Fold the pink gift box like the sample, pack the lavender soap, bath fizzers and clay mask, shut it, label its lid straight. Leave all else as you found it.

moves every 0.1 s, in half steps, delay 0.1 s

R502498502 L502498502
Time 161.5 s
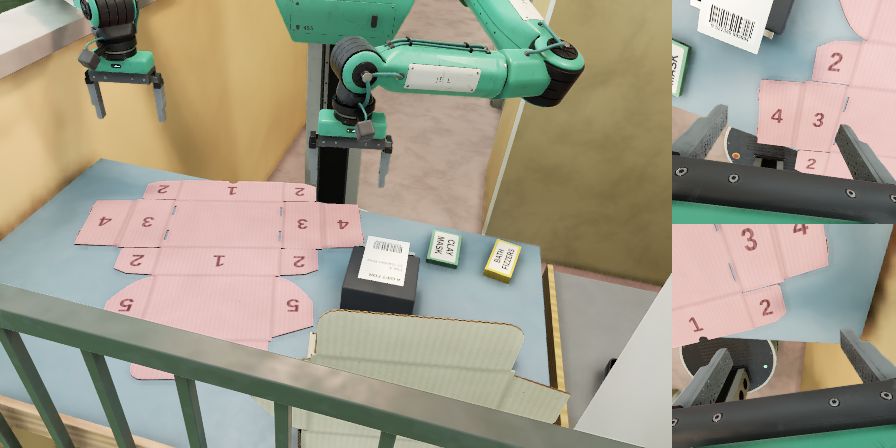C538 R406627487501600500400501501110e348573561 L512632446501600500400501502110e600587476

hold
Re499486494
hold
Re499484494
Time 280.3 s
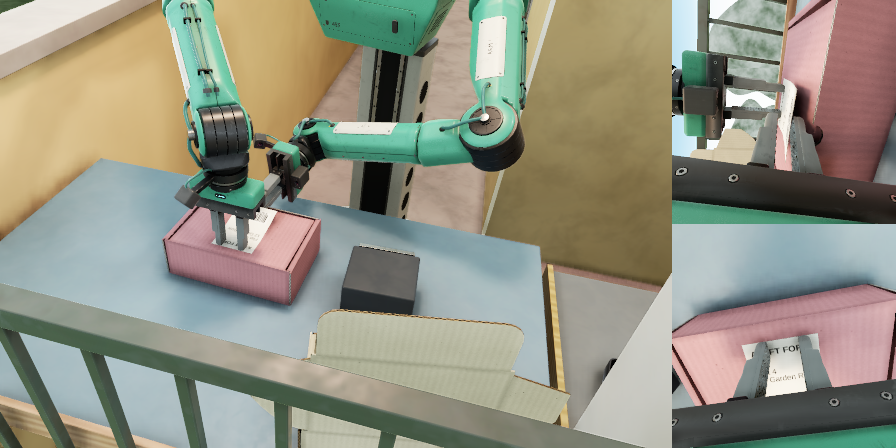C538 R465651421501600500404501530030e437559503 L472646448454518413508598516014e575610454

L508510543
L498530525
L489538506
L484532488
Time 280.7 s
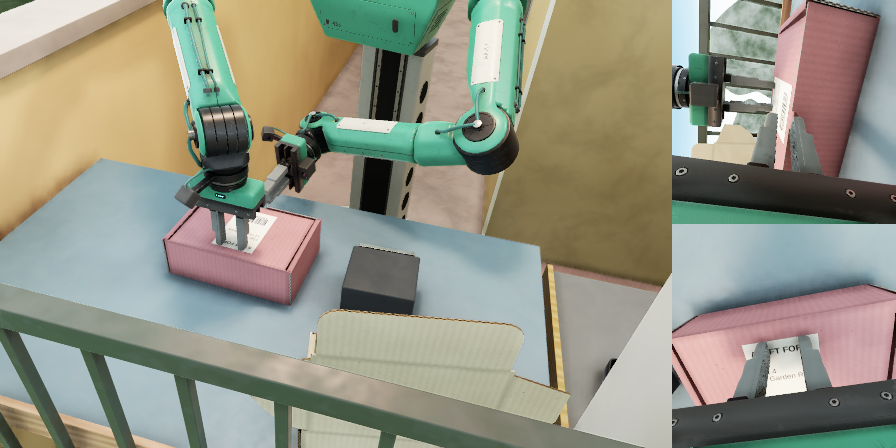C538 R465651421501600500404501530030e437559503 L473651456454518413509598516014e573614457

R502508512 L490522485
R506508525 L497508492
R512508541
R515508548
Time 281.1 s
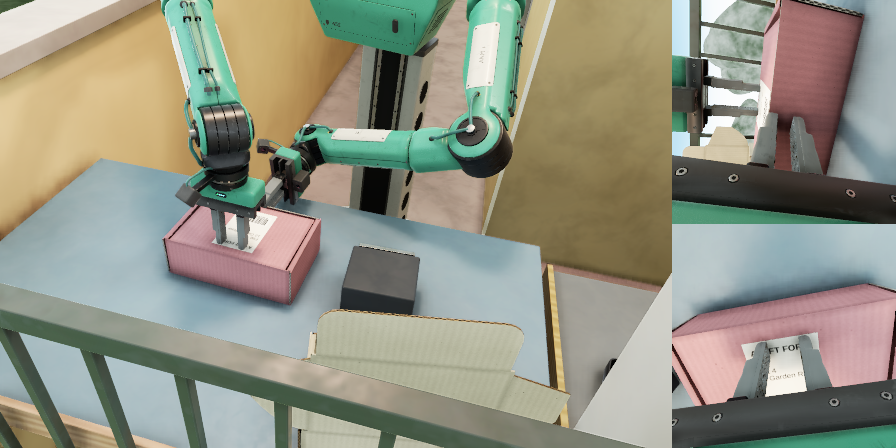C538 R466651424501600499405501530030e434557504 L471655453454518413508598516014e572615458

R513508549 L500498498
R513508547e485488508
R513508545e491486505
R515508544 L500498498
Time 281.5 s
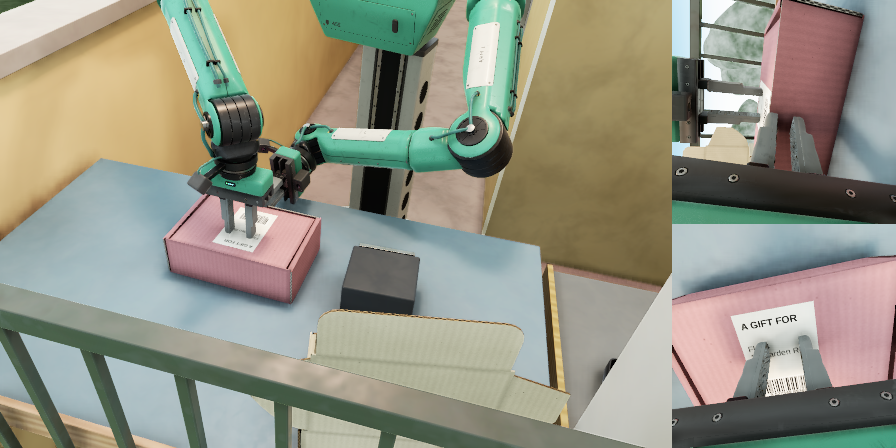C538 R468651432501600499405501530030e430552506 L471655454454518413508598515014e572615458

R515508546
R515508546
R513508547
R513508547e479512509
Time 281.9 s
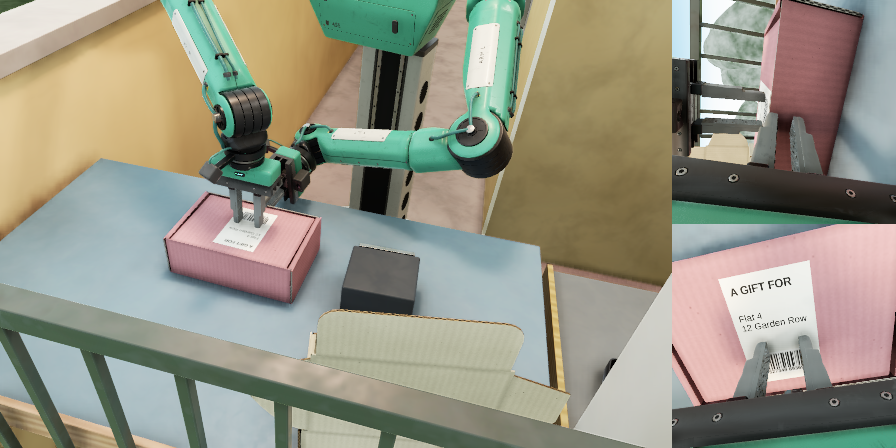C538 R471652440501600499405501530030e427548509 L471655454454518413508598515014e572615458

R512508539e479520509
hold
hold
hold
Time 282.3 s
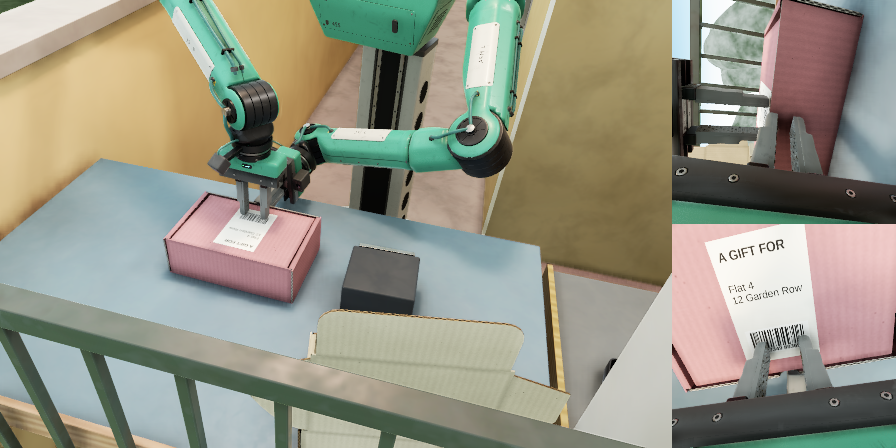C538 R472652445501600499405501530030e424549510 L471654454454518413508598515014e572615458

R503486508 L514492514500500500526e504496497
R497464510504498499530 L532484526502500500540e515494494
R468442517496500501500 L554472521504500499538e538486486
R438434529490500503500 L568460510508500497500
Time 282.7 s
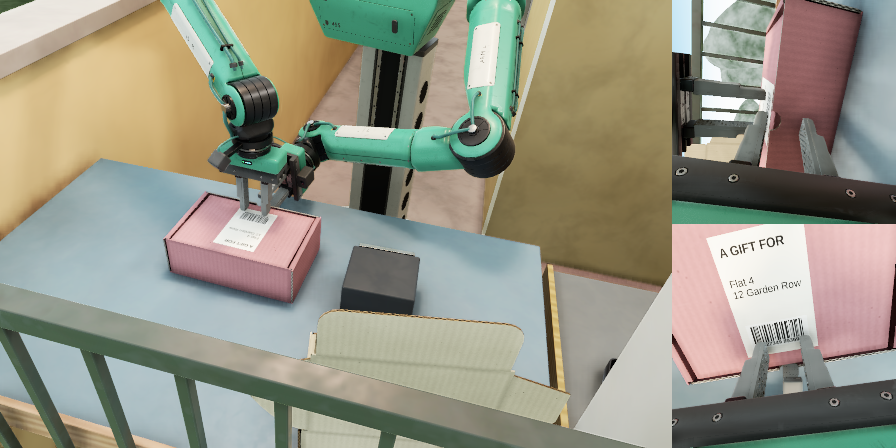C538 R471647446501600500404501529054e420544513 L476652457454519413509598517055e577613456

R422432536490500503500 L575454503509500495500
R420436534490500503500e438454562 L575454499509498495500
R420436534490500503500e443450567 L574454497509498495500
R422436534490500503500e447456568 L574454497509500495500
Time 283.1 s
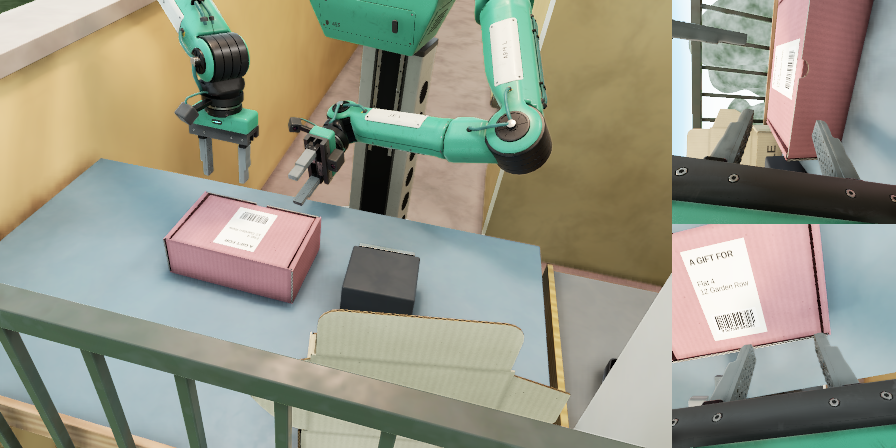C538 R454633453498600492404501529060e407532527 L492643457456527415512596524060e593606452

R422434534490500503500e448464572 L577454499510500497500
R428440533490500503500e453472569 L571458500510500497500
R456464520e474484542 L542474500
R487488508498500500500 L514492500
